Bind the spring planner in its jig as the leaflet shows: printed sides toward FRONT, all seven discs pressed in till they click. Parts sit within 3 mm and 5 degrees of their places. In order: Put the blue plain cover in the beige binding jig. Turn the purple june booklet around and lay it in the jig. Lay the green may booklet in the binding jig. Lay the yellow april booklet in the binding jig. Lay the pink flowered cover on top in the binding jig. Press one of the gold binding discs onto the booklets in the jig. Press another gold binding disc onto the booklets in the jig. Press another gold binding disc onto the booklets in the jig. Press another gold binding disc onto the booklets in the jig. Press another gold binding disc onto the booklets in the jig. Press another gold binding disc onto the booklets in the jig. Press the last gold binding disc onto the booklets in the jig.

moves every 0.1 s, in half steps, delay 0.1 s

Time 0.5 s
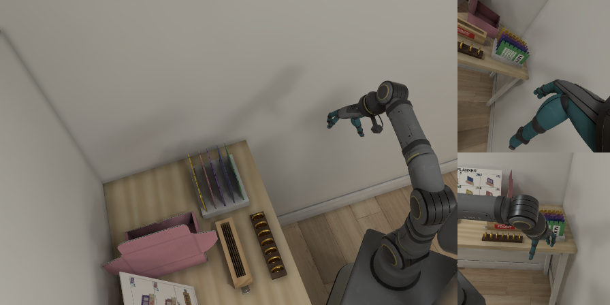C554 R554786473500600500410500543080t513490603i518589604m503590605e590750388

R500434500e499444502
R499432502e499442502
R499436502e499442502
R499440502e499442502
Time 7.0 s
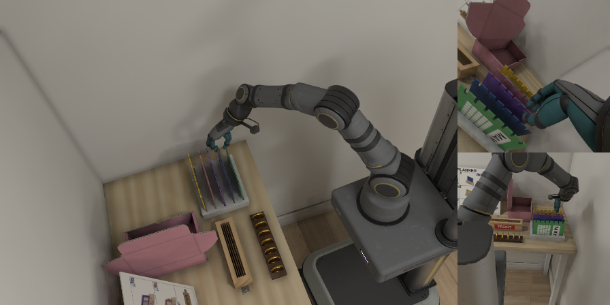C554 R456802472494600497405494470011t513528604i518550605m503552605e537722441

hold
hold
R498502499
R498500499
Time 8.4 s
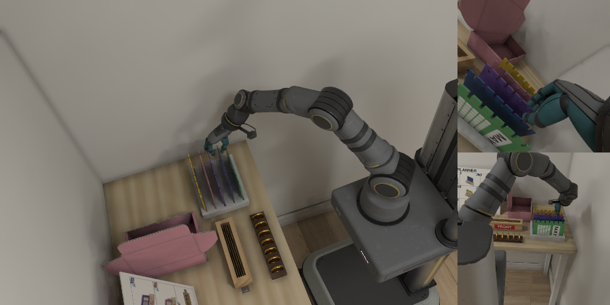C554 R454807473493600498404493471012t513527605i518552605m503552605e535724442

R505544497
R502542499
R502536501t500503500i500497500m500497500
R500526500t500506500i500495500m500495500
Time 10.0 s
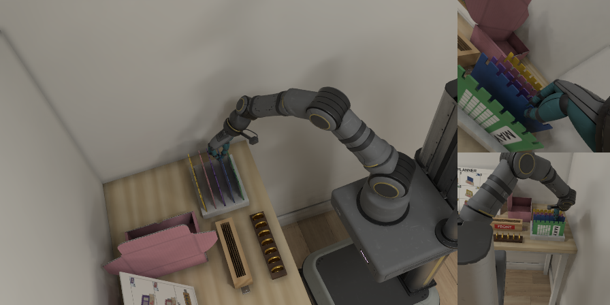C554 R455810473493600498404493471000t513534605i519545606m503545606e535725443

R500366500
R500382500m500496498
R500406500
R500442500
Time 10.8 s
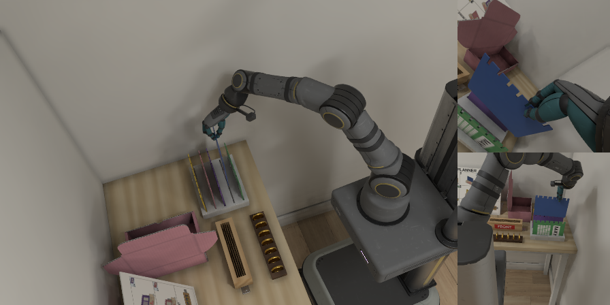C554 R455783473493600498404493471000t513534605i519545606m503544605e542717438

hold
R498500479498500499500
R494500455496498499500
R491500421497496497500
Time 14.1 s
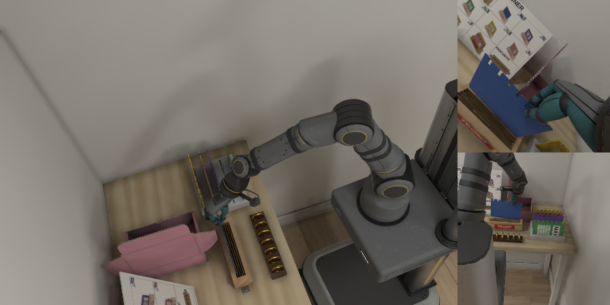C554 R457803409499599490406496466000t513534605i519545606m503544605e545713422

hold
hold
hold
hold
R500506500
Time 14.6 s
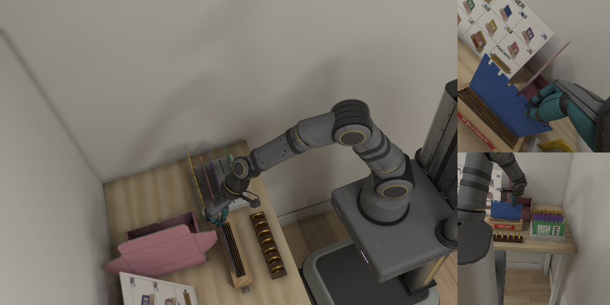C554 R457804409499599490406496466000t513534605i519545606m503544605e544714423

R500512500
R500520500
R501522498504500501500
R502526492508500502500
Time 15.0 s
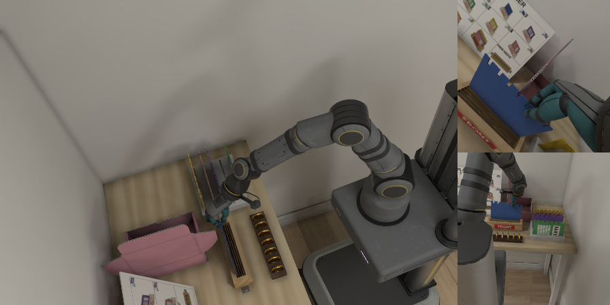C554 R457807409499599490406496466000t513534605i519545606m503544605e543714423

R504528486512500503500
R504528486512500503500
R503530488512500503500
R502532492
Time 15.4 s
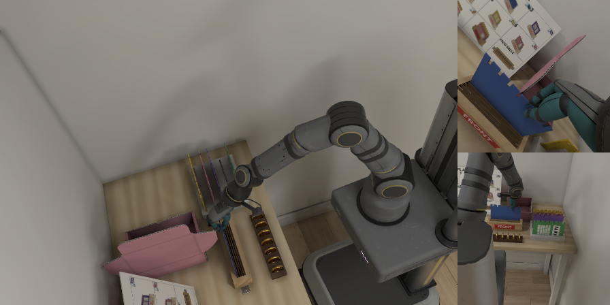C554 R457811407497600496406496465000t513534605i519545606m503544605e542715423

R501532496e484510506
R500526500
R500516500
hold
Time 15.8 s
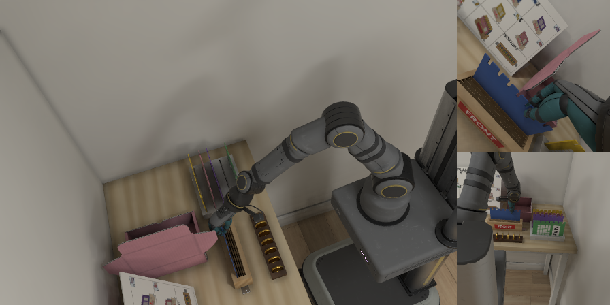C554 R457816407497600498406496465000t513534605i519545606m503544605e539716424

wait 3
Rt500504499i499497499m501498499
R498500499t500499500i500500501m500499500
Ri500501500m500501500
Rt500499500i500502500m499502500
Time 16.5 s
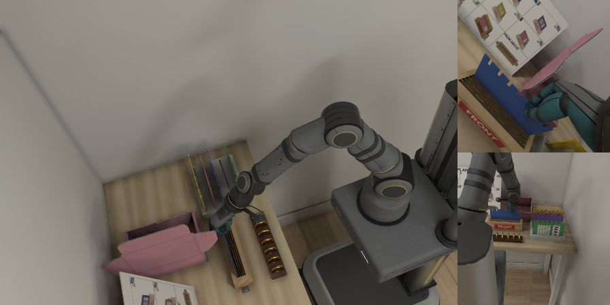C554 R457816407497600498406496465000t513533605i518545606m503544605e539716424

Rt500498500i500503500m500503500
R499494502t500497500i500503500m500503500
R499478502t500494499i500506499m500506500
R503458503m500505500
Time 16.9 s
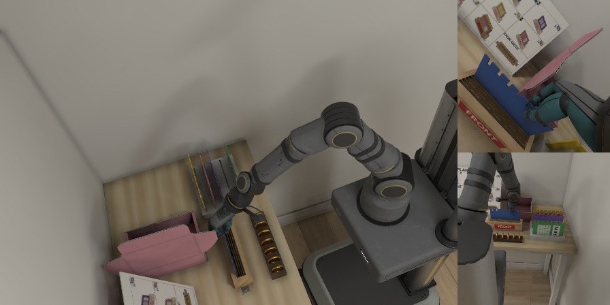C554 R457816407497600498406496465005t513530605i518548606m503547605e540716423

R515438512499502502500t500497500i500503500
R531426523499504502500t500499500m501501500
R546432537499508504500
R554446546499510504500i499500500
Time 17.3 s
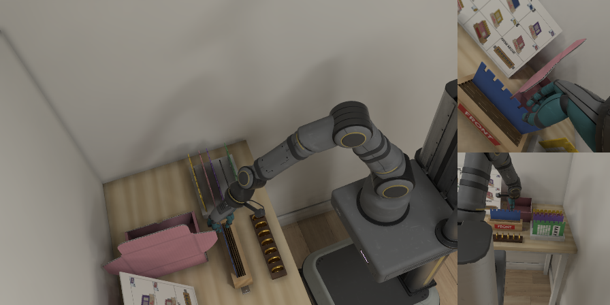C554 R460806409496600498406495466013t513526605i518552606m503552605e548711421

R550464543499510504500
R540478534
R525488521
hold
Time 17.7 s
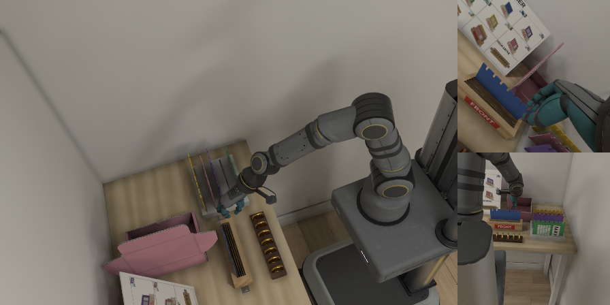C554 R467800415493600497405493471012t513527604i517552606m504552605e557708422

hold
hold
hold
hold
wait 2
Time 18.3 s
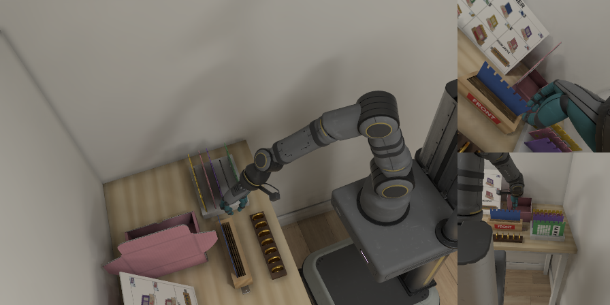C554 R468800416494600498405493471012t513527604i517552606m504552605e558708422

R498500501
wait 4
R500500500500502500500
R499500496496504499500
R500500492491506495500
R498502485484510491500
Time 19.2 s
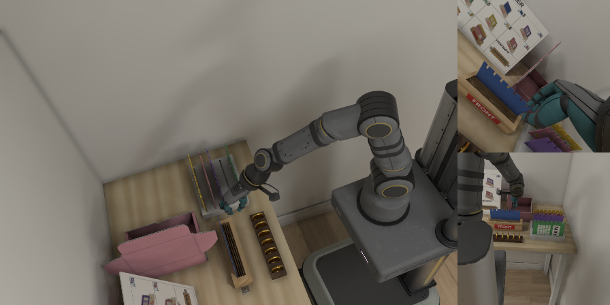C554 R468800416494600496404493473012t513527604i517552606m504552605e558708422

R499502481479514486500
R498502477472518482500
R499502473467522476500
R502502471462526471500
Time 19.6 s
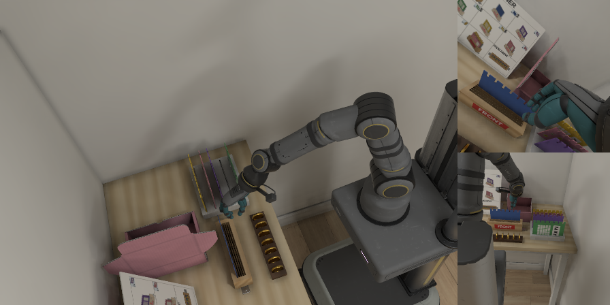C554 R469800412502598483402499482012t513527604i517552606m504552605e556708422

R502504469460530466500
R505504468459536460500
R507506469459542453500
R510508472461548446500
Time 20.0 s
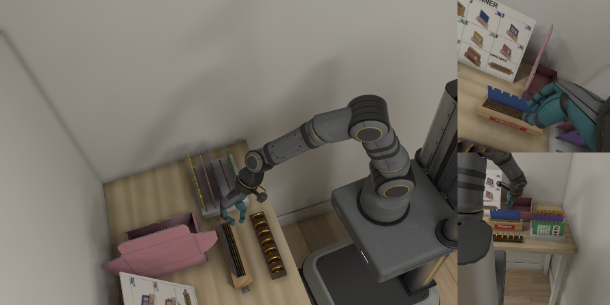C554 R470801406516590460401517498012t513527604i517552606m504552605e552710421

R513508477465554439500
R514510481469560433500
R516512488476564429500e469516493
R518516495483570425500e467518493
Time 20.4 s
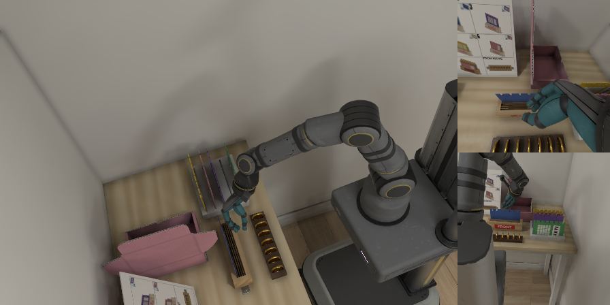C554 R472801402528575440413546517012t513527604i517552606m504552605e548711420

R518518503493576421500e467518493
R518520511501582419500e466520489
R519520520512586420500e467520485
R519522528523588423500e467522483
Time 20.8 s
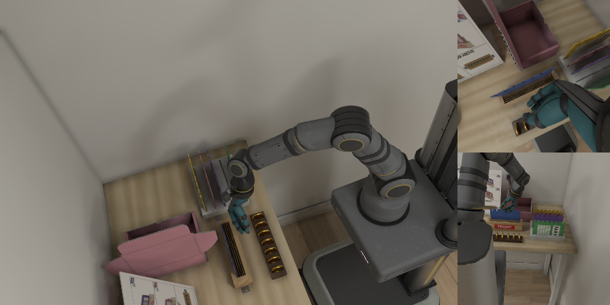C554 R475804402527559424459579546012t513527604i517552606m504552605e542715418

R521520537533590426500e469522483
R521518545542590431500e469522483
R521514551550590437500e472522482
R520510555557588443500e472522482
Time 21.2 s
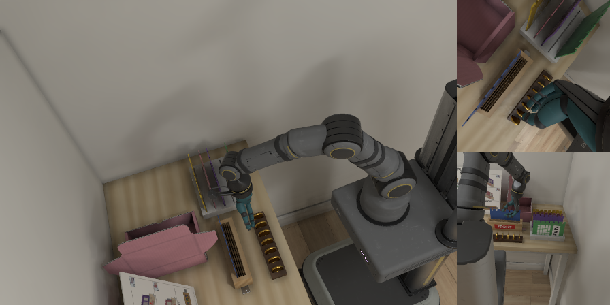C554 R478807409514566426518572567012t513527604i517552606m504552605e537718416

R521506558563584451500e474522480
R521500558567580458500e476522481
R520494557570576465500e478522482
R518488555568570471500e480522484
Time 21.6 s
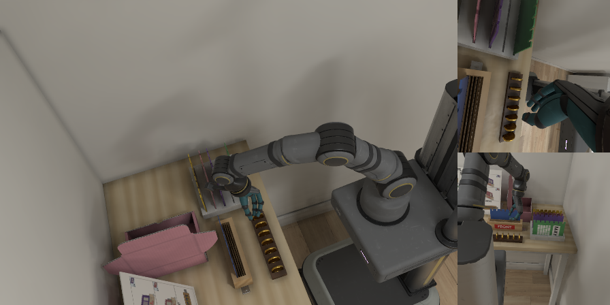C554 R481809417505583445559542569012t513527604i517552606m504552605e534721413

R515484552567564477500e481520485
R514482547563556482500e483518487
R512482541558548487500e487516488
R511482534551540489500e489514489
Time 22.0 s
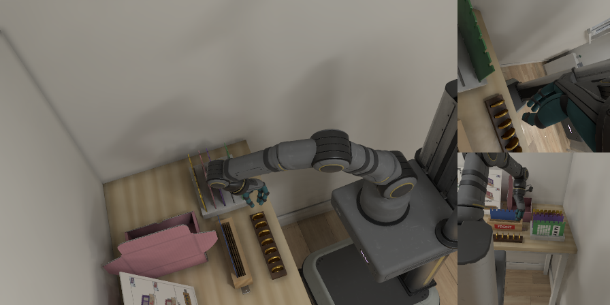C554 R484806427503598480586508551012t513527604i517552606m504552605e531724411

R509482527541532493500e490512491
R507486521533524494500e494508492
R505490514523516498500
R502494509
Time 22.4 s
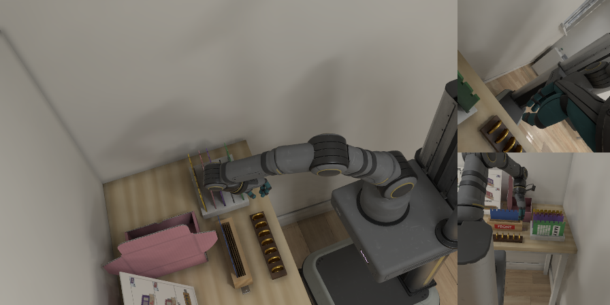C554 R485804431504600498592497538012t513527604i517552606m504552605e530725409

R501496504506504500500
hold
hold
hold
B504497499
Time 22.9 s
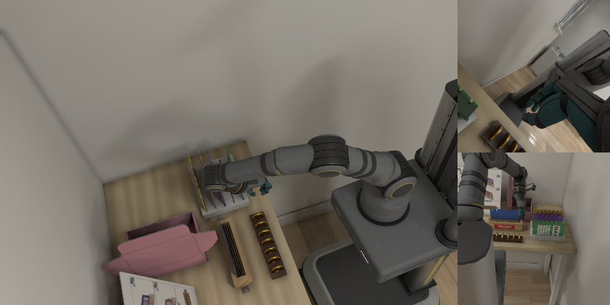C554 R485804432505600502593495536012t513527604i517552606m504552605e530726409

B513489496
B524478491
B534469487
B541464485
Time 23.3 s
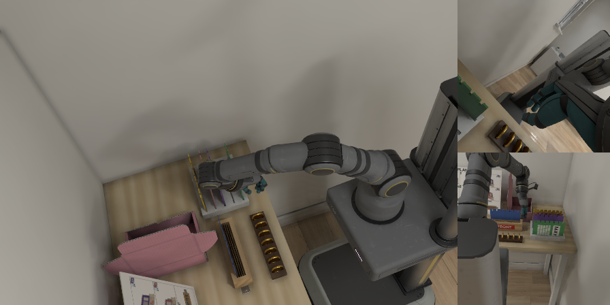C554 R480803435504600502594495535012t513527604i517552606m504552605e523726412

B542463485
B539466486
B532472488
B521482492
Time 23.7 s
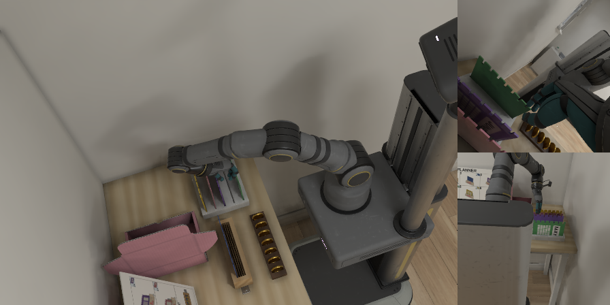C554 R458804449505600502595495531012t513527604i517552606m504552605e502726423

B509492497
hold
hold
hold
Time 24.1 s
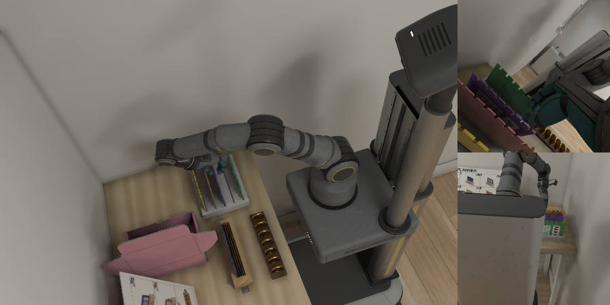C554 R452804453505600501596495529012t513527604i517552606m504552605e495726427

hold
hold
hold
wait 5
R500518500
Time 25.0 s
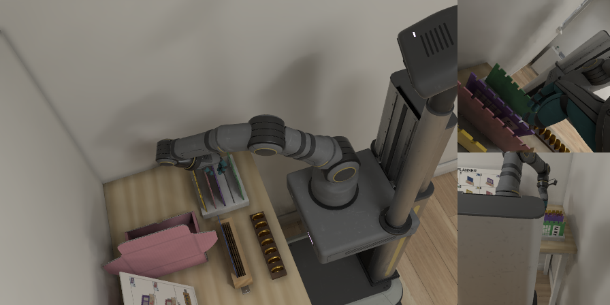C554 R452804453505600502595495529012t513527604i517552606m504552605e495726427

R500536500
R500550500
R498554499
R498550499
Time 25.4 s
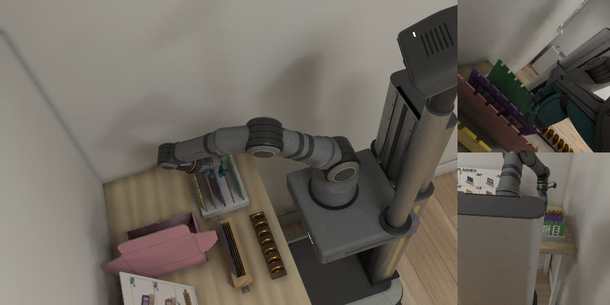C554 R452810453505600502595495529012t513527604i517552606m504552605e493728426

R500544500t500503500i500496500m500497500
R500530500t500505500i500494500m500495500
R500518500t500505500i500494500m500495500
Rt500505500i500493500m500495500
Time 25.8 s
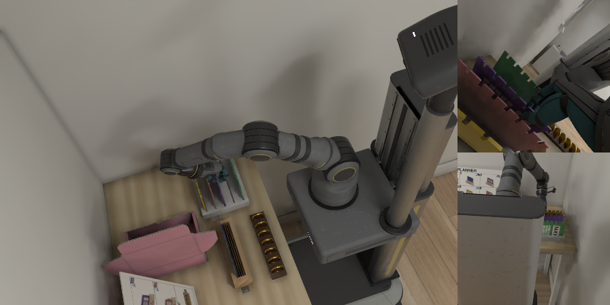C554 R452816453505600501596495529004t513531605i517547606m504548605e491731426

Rt500505500i500494499m500495500
Rt500503500m500495500
Rt500504498m500500499
Rt501508497i500495498m500500499
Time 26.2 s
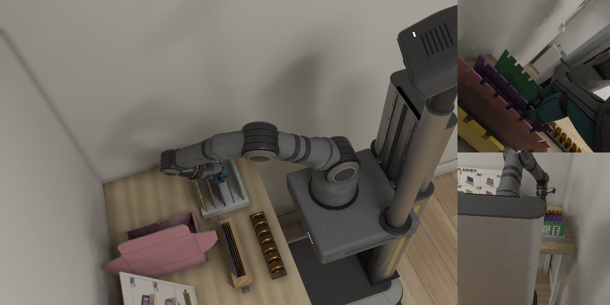C554 R452816453505600501596495529000t513531605i518544606m504544606e491731426

R500498500
R500482500t501509497i500494498m500497499
R499460502
R499434502499500502500
R500412500
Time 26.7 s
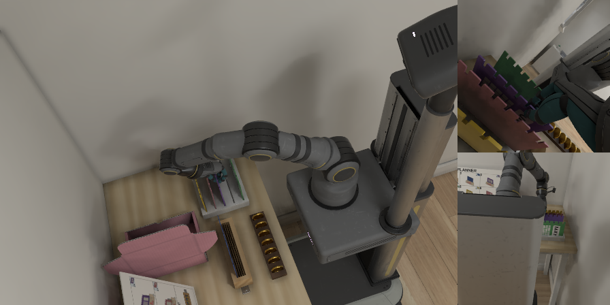C554 R452813453505600501596495529000t513533604i519544606m503545605e493729426

R500394500499500504500
R502380501498500506500
R507374504498500506500
R514372508498500506500
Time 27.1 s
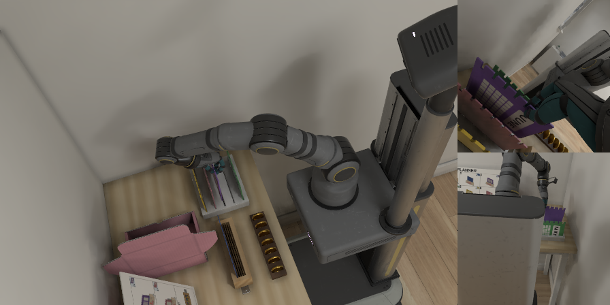C554 R452796453502600501596498529000t513533604i519544606m503544605e499722427

R529382516
R543394524
R545418525
R539440523
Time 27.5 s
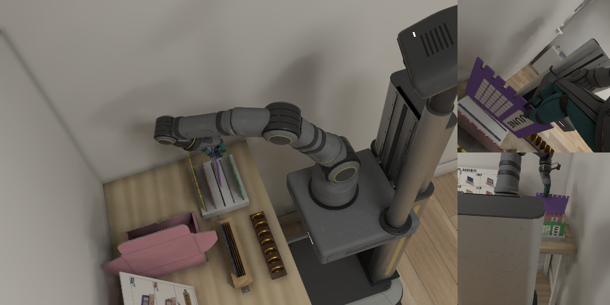C554 R457778455500600500596500529000t513533604i519544606m503544605e508715430

R525464515
R512482508
hold
hold
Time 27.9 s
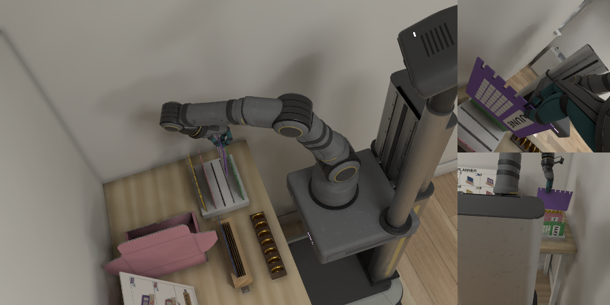C554 R461772458500600500596500529000t513533604i519544606m503544605e512713431

hold
B498503500
B490510500
B480521501
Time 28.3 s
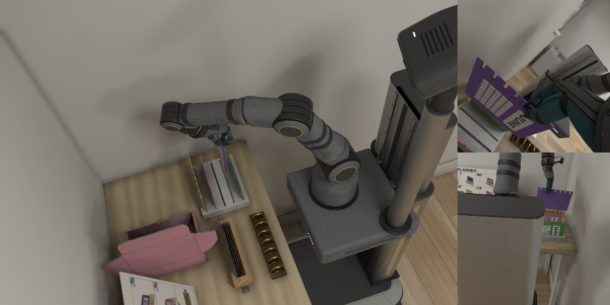C554 R461772457500600500596500529000t513533604i519544606m503544605e514713429

B470532501
B463539501
B460543501
B460542501
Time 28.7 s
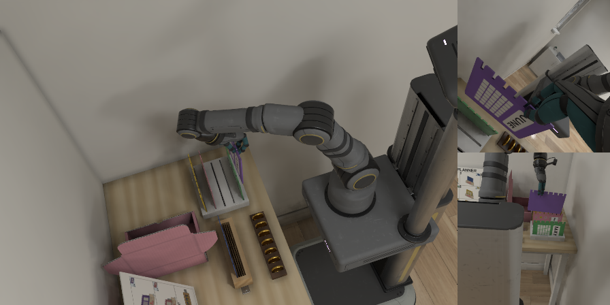C554 R475772449500600500596500529000t513533604i519544606m503544605e526713422

B463539501
B470531501
B480522501
B491510500
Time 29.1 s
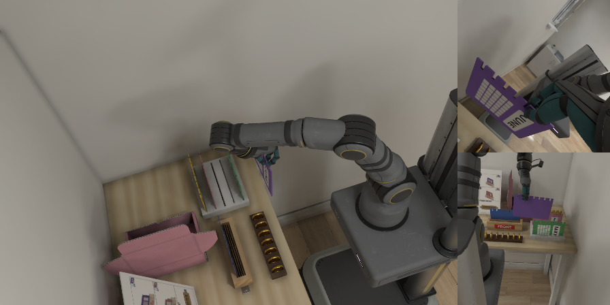C554 R497772436500600500595500530000t513533604i519544606m503544605e548713410

hold
hold
Rt501508498i498493498
hold
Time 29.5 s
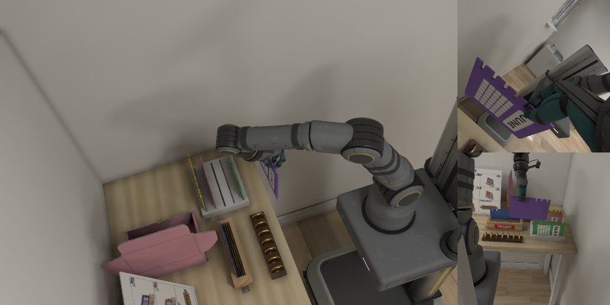C554 R497772436500600500595500530000t513533604i519544606m503544605e548713409

hold
hold
hold
hold
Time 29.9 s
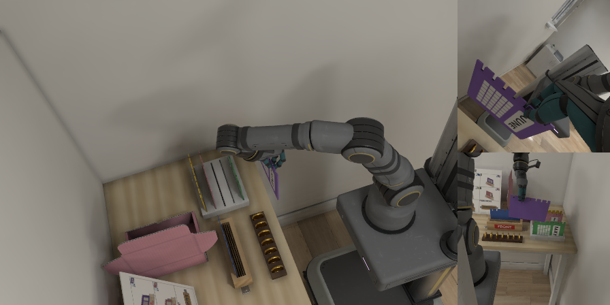C554 R497772436500600500595500530000t513532605i517543606m503544605e548713409

R499502498500496500500
R496504493500492500500
R495508488500484500500
R492512485500478500500e503500480
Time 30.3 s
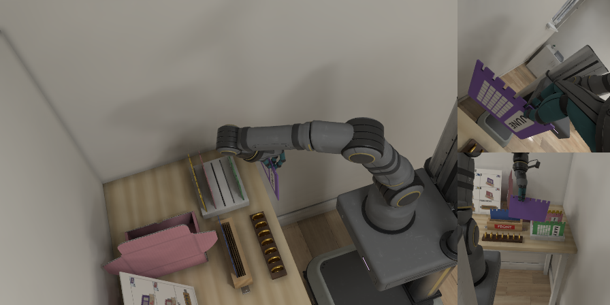C554 R497773435500600500595500532000t513532605i517543606m503544605e549713409

R491514481500472500500e505502474
R490516475501466498500e507502469
R490518470501460498500e509500467
R486518467501452498500e514500464
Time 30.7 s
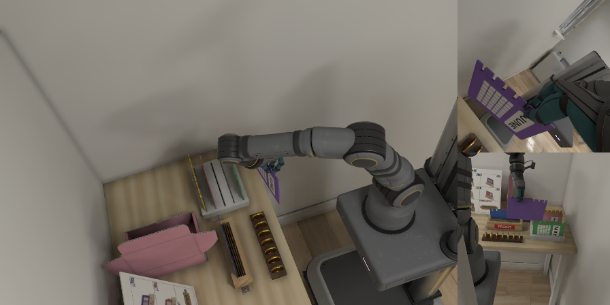C554 R496775432500600500589499546000t513532605i517543606m503544605e549713405

R485520465500446500500e519500462
R484520460502442501500e524500459
R484518458502436501500e530498458
R484516458502432499500e536496458
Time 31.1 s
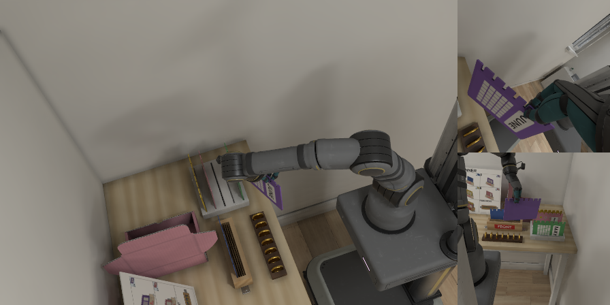C554 R494778426501600501572499570000t513532605i517543606m503544605e553713398

R484512458502426499500e542496460
R484510458502424499500e548496461
R484508458502420501500e555494467
R486506461500418500500e559492473
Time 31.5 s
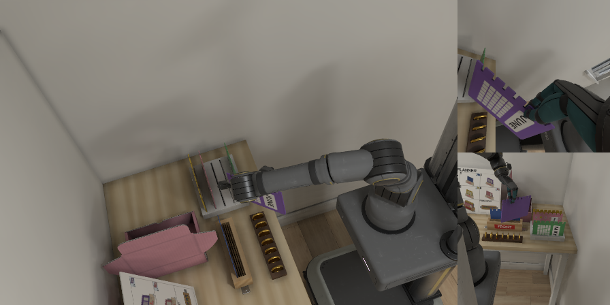C554 R491781420501600502539498592000t513532605i517543606m503544605e559712392

R485504463500416500500e564492478
R487502465502414501500t500509497i500495498e565494481
R486500467502412501500e570500473
R486500469502408499500e574512456
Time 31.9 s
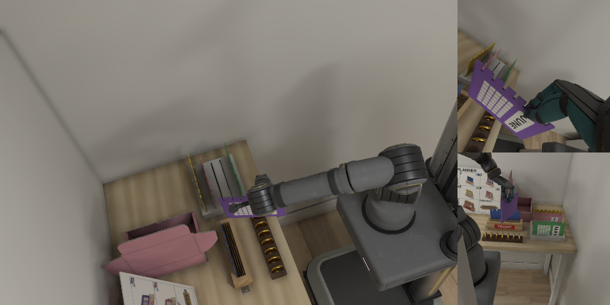C554 R489781414500600502500498600000t513532605i517544606m503544605e567711389

R485496471502404501500e576522448
R482490474501396502500e574516464
R481486478501394502500e567506491
R481486485501400502500e550498507
